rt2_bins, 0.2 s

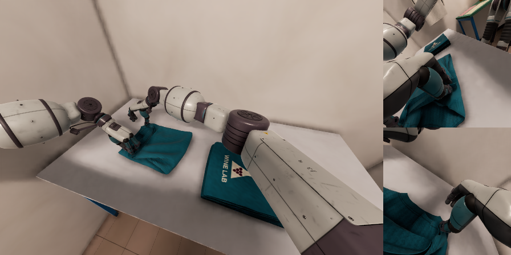R 782 419 51, 3 20 -98, 15 97 20, 61, tips 21 17 153, 30 98 155, 6 98 154. L 565 363 48, -3 -18 -98, 15 97 -18, 0, tips 21 -43 153, 30 -62 155, 5 -62 154. Base. Head 9 43. Camera 229 12 561, 72 11 -68, 15 -99 0

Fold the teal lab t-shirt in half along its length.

0 128 128 128 128 128 128 125 128 128 128 128 128 128 128 128 128 127 128 128 135 127 127 190 125 165 137 129 94 135 127 102 132 128 128 128 128 128
